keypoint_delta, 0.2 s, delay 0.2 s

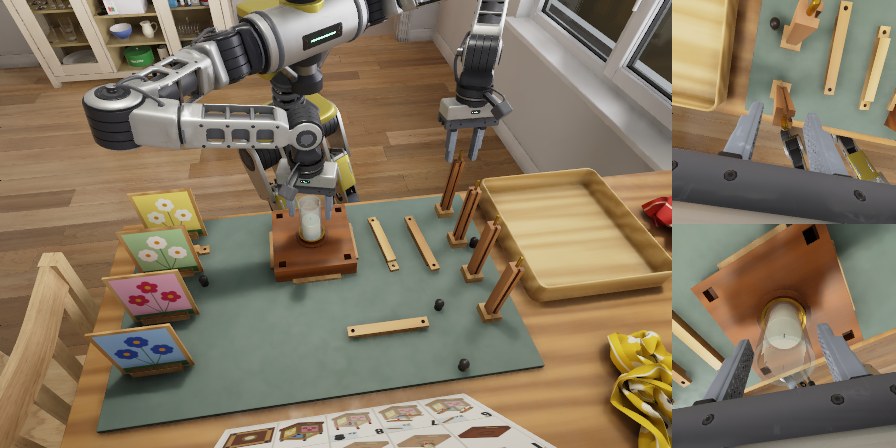R -56 600 559, 0 100 0, -99 0 11, 65. L 268 536 665, 2 99 -17, -99 0 -14, 42. Base. Camera 732, 0 75 66, 100 0 0

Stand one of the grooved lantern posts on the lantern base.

R500461500500501500501501500 L500541500500500499500500499 B500500500
